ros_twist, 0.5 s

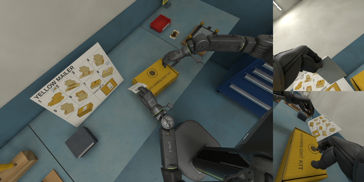R 569 -52 139, 11 26 -96, 48 83 28, 35, tips 13 16 104, 17 63 105, 3 64 105, -11 66 102, -23 68 92. L 544 186 188, 91 -2 -42, -42 1 -91, 0, tips 12 -37 103, 20 -42 105, 5 -44 105, -9 -36 47, -18 -35 43. Base. Camera 348 357 800, 31 -22 -93, -64 -77 -3

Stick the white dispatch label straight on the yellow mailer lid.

right_twist: {linear: {x: 0.040, y: -0.008, z: 0.007}, angular: {x: 0.02, y: -0.04, z: 0.27}}
right_gripper: {position: 0.040}
right_thumb: {thumb_x: 0.000, thumb_y: 0.000, thumb_z: 0.000}
right_index: {index_x: 0.000, index_y: 0.000, index_z: 0.000}
right_middle: {middle_x: 0.000, middle_y: 0.000, middle_z: 0.000}
right_ring: {ring_x: 0.000, ring_y: 0.000, ring_z: 0.000}
right_little: {little_x: 0.000, little_y: 0.000, little_z: 0.000}
left_twist: {linear: {x: 0.064, y: -0.175, z: 0.000}, angular: {x: 0.01, y: -0.06, z: 0.03}}
left_gripper: {position: 0.000}
left_thumb: {thumb_x: 0.000, thumb_y: 0.000, thumb_z: 0.000}
left_index: {index_x: 0.000, index_y: 0.000, index_z: 0.000}
left_middle: {middle_x: 0.000, middle_y: 0.000, middle_z: 0.000}
left_ring: {ring_x: 0.000, ring_y: 0.000, ring_z: 0.000}
left_little: {little_x: 0.000, little_y: 0.000, little_z: 0.000}
cmd_vel: {linear: {x: 0.000, y: 0.000}, angular: {z: 0.000}}
